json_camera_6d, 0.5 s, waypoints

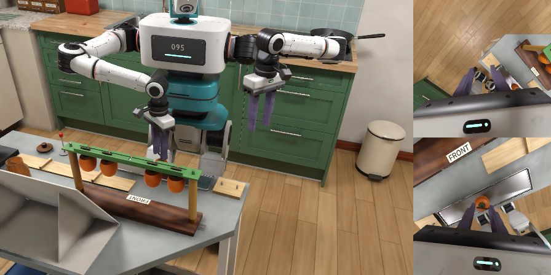R -166 57 1240, -4 85 53, -62 -44 65, 40. L 162 -42 1072, -4 85 53, -81 28 -51, 50. Base. Camera 806, 3 -85 -53
{"right": {"position": [-0.166, 0.057, 1.240], "rotation": [-0.786, 0.304, -0.539, -0.617, -0.438, 0.654], "gripper": 0.040}, "left": {"position": [0.162, -0.042, 1.072], "rotation": [0.586, 0.446, -0.677, -0.809, 0.284, -0.514], "gripper": 0.050}, "base": [0.000, 0.000, 0.000]}

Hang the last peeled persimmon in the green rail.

{"right": {"position": [-0.167, 0.057, 1.241], "rotation": [-0.785, 0.304, -0.539, -0.618, -0.437, 0.653], "gripper": 0.031}, "left": {"position": [0.161, -0.042, 1.072], "rotation": [0.583, 0.447, -0.678, -0.812, 0.287, -0.508], "gripper": 0.050}, "base": [0.000, 0.000, 0.000]}
